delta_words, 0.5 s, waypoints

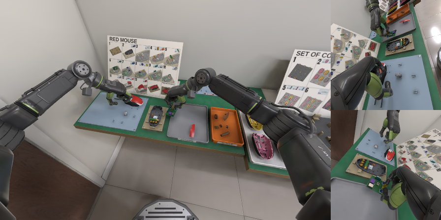R 40 480 452, -7 100 -6, -90 -3 44, 2, tips 18 34 106, 19 58 108, 7 45 63, -10 43 56, -22 42 51. L -216 461 457, -1 100 1, -94 0 -33, 17, tips 17 -24 107, 17 -70 108, 7 -43 74, -10 -40 66, -21 -39 59. Base. Head 0 48. Camera 522, 0 74 67, 100 0 0

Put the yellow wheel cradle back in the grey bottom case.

R left 81 down 2 away 4 tipnear 1 ccw 12 tipleft 2 close 2t501504498i501496498m500500500r500500500l501499501 L left 1 tipaway 0 close 1t500500500i500500500m500500500r500500500l500499500 B500500500 E499500
